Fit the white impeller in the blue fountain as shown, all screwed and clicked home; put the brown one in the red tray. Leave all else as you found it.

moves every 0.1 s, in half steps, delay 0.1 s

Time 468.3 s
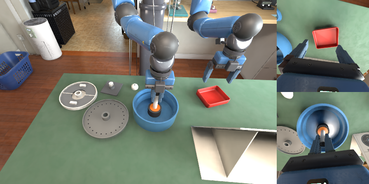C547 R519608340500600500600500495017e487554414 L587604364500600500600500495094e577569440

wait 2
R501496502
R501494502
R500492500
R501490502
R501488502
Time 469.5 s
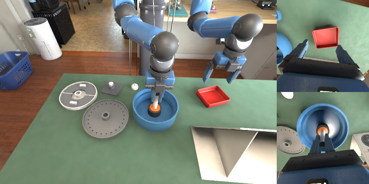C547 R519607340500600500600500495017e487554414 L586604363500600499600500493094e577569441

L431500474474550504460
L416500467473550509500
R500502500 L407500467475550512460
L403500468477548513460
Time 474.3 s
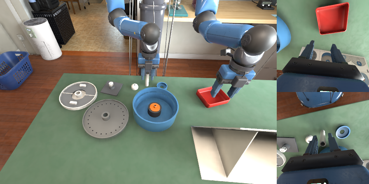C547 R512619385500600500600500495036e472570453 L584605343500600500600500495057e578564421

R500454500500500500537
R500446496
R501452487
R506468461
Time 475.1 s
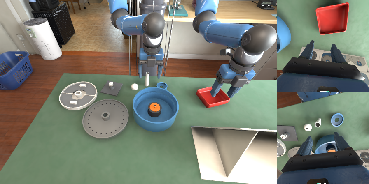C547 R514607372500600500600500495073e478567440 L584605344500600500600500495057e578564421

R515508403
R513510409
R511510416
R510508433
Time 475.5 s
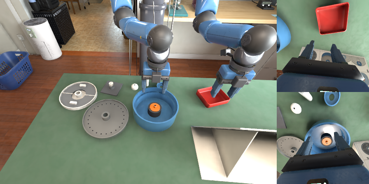C547 R517609348500600501600500495073e486558419 L584605343500600500600500495057e578564421

R508504456
R504502479
hold
hold
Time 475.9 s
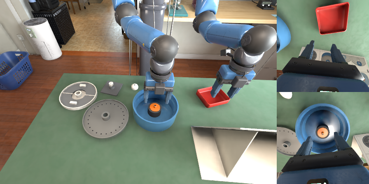C547 R519610340500600501600500495073e488554413 L584605343500600500600500495057e578564421

hold
hold
hold
R500520500
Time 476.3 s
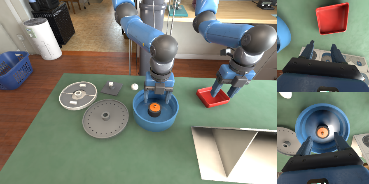C547 R519610340500600500600500495073e487554414 L584605343500600500600500495057e578564421

R498542501
R498558501
R500562500
R500552500
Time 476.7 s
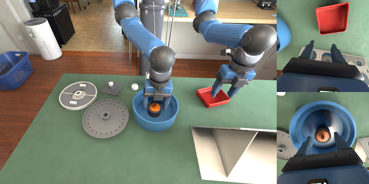C547 R519620340500600500600500495073e487554413 L584605343500600500600500495057e578564421

R500536500
R500518500
hold
hold
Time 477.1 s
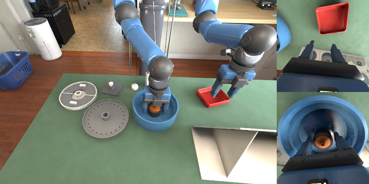C547 R519627340500600500600500495073e488553412 L584605343500600500600500495057e578564421

R500498500500500500478
hold
hold
hold
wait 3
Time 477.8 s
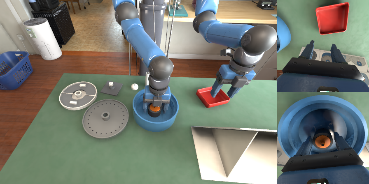C547 R519627340500600500600500495072e488553412 L584605343500600500600500495057e578564421

hold
hold
R500500500500500500492
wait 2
R499482503
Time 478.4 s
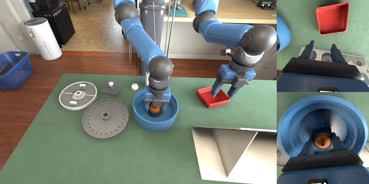C547 R519627340500600500600500495058e488553412 L584605343500600500600500495057e578564421

R501466502 L496500502500508500503
R500452500 L478500500500546500500
R500442500 L456502498500588500500
R498442501 L436506498500606500500
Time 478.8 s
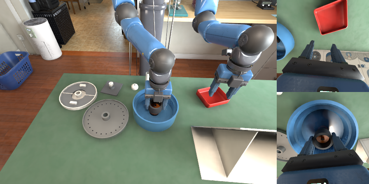C547 R519619340500600500600500495058e487554414 L580605343500600500596500471057e577564421

R494448502 L423506497500608500500
R474460511 L417506497500608500500
R448474521 L414506496500610500500
R422488532 L412506497501610502500
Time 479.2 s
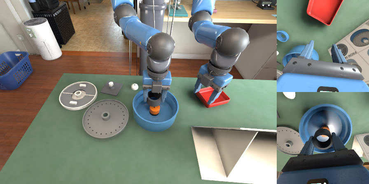C547 R515608342500600500600500495058e486556415 L564606343501600500543500410060e572563421

R405494536 L410506496501610502500
R397498539 L410506497500608500500
R397498539 L412506497498608501500
R397498539 L414506496499610503500
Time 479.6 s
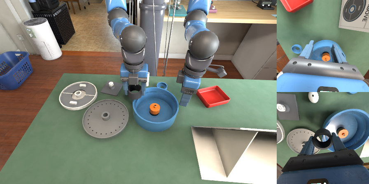C547 R494607350501600500600499495058e477562425 L544608342501600500462501407060e565562418

R397498539 L417506497501610502500
R397498539 L421506495500608500500
R397498539 L428506497500608500500
R397498539 L443504497499608503500
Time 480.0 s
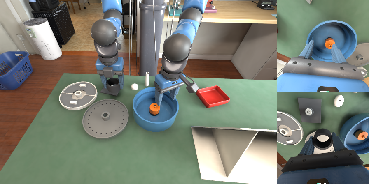C547 R472606358501600500600499495058e469567435 L526610341501600500406501466060e558559414

R397498539 L459500499499602503500
R399496539 L480500499500564500500
R399496539
R397498539 L500500500
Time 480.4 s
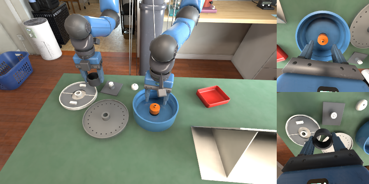C547 R449606367501600500600499495058e464568442 L518610340501600500403500524060e553556412

R397498539
R397496539
R397498539
R398498537
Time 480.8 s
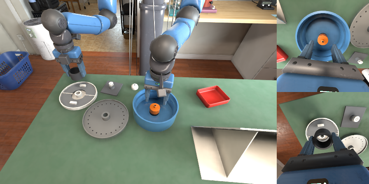C547 R427605376501600500600499495058e460569445 L519610340500600500403500524060e553556412

R404498535
R424496526
R449498518
R473498509
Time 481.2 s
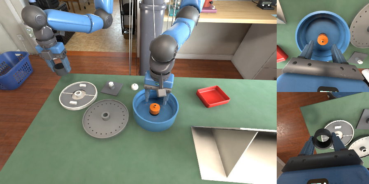C547 R409605382501600500600499495058e455568444 L518610340500600500403500524060e553556412

hold
R500500500
hold
hold
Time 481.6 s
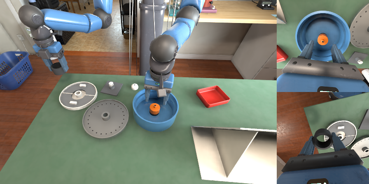C547 R407605383500600500600500495058e454568444 L519610340500600500403500524060e553556412

hold
L500518500
L500538500
L500552500
L500556500
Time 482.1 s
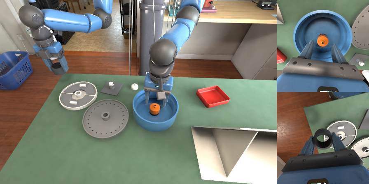C547 R407605383500600500600500495058e454568444 L518614340500600500403500524060e553556412

L500546500
L500532500
L500516500
hold
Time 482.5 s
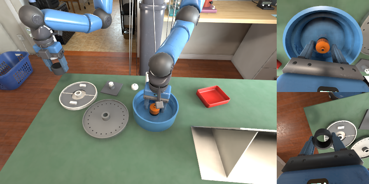C547 R407605383500600500600500495058e454568444 L518624340500600500403500524060e553556411

hold
L500500500499500503460
L500500500499500503460
L501500502500500500460
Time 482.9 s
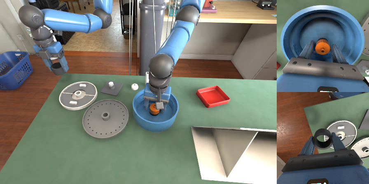C547 R407605383500600500600500495058e454568444 L518625340499600500403499524060e553556411

hold
L500498500500500500460
L500498500500500500490
L500498500500500500490
L500498500500500500490
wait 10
L500496500
hold
hold
L500496500500484500500
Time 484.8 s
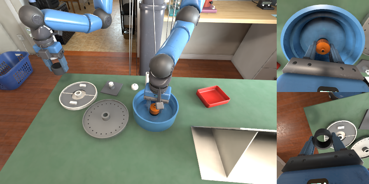C547 R407605383500600500600500495058e454568444 L519625340500600500403500524043e553556412

L500496500500462500500
L500496500500430500500
L500496500500402500500
L500496500500392500500
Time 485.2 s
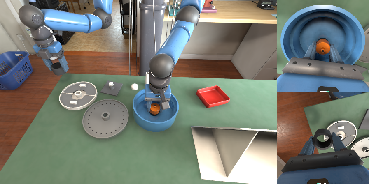C547 R407605383500600500600500495058e454568444 L519625340500600500400500495043e553556412

L500496500500390500500
L500496500500390500500
L500496500500390500500
L500496500501390502500
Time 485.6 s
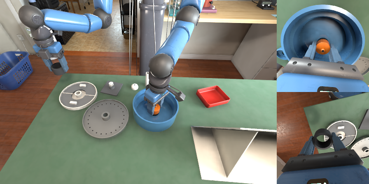C547 R407605383500600500600500495058e454568444 L519625340500600500436500423043e553556412

L500496500501390502500
L500496500501390502500
L500496500501390502500
L500496500501390502500
